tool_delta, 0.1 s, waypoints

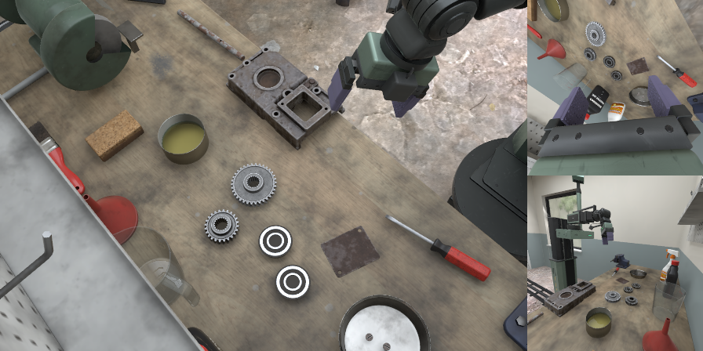R 100 613 431, -36 93 -6, 93 36 7, 94. Camera 919, -8 89 45, 100 9 0

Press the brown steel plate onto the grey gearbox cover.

R468486489521500448500
